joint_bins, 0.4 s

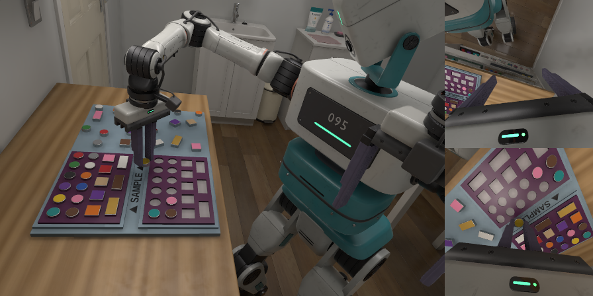R joints 112 55 -108 101 -78 88 -64, 461 -292 66, 0 -1 -100, 95 31 -1, 25. L joints 146 51 -105 112 133 -104 62, 320 220 264, 0 0 -100, 0 100 0, 128. Torso joints 303. Base. Camera 690 287 562, -53 -62 -58, -82 55 15

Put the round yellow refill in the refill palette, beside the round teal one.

118 82 135 116 133 119 160 29 128 128 128 128 128 128 128 255 128 128 128 128
